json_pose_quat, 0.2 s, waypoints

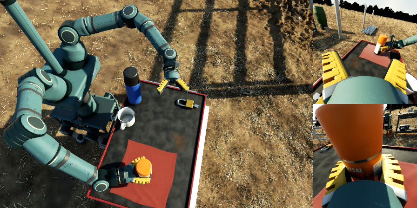R 685 -417 81, 87 48 -15, 48 -88 0, 61. L 719 -79 213, 31 -94 -15, -95 -31 0, 87. Camera 738 -527 936, -10 46 -88, 97 25 2
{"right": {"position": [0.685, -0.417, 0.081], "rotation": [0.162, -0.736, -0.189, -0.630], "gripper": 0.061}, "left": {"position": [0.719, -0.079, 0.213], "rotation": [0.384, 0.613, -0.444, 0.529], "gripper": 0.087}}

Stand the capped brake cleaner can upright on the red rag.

{"right": {"position": [0.685, -0.417, 0.080], "rotation": [0.162, -0.736, -0.189, -0.629], "gripper": 0.082}}
